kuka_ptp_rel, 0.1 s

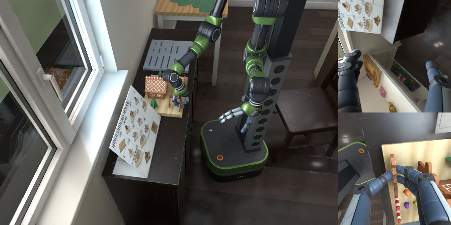R joints -34 20 54 26 -97 51, 435 63 864, 9 -6 -99, 94 -31 11, 2, tips 0 -10 144, 12 9 146, -12 8 146. L joints 71 -24 137 0 -105 -71, 250 449 1090, 68 10 -73, -74 8 -67, 126, tips 0 75 145, 12 -74 147, -12 -74 147. Torso joints 819. Base. Camera 631 1220 2161, -7 -65 -76, -98 17 -5

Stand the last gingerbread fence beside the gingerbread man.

R: PTP_REL {A1 0.08, A2 0.10, A3 -0.58, A4 -0.05, A5 0.41, A6 -0.28}
R: GRIP(0.0)
R: SET_thumb({thumb_x 0.0, thumb_y -1.6, thumb_z 0.6})
R: SET_index({index_x 0.0, index_y 1.2, index_z 1.0})
